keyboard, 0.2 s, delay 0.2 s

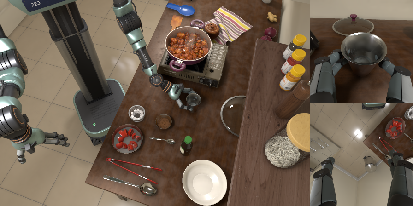R -399 776 259, 0 100 0, 90 0 44, 126, tips 0 -75 146, 12 74 147, -12 74 147. L 171 1123 634, 83 44 -34, -39 1 -92, 59, tips 0 42 145, 12 -34 146, -12 -34 146. Camera 1938, -2 87 49, 100 3 0

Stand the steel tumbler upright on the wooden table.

L> z4 thumb 0 5 0 index 0 -5 0 middle 0 -5 0
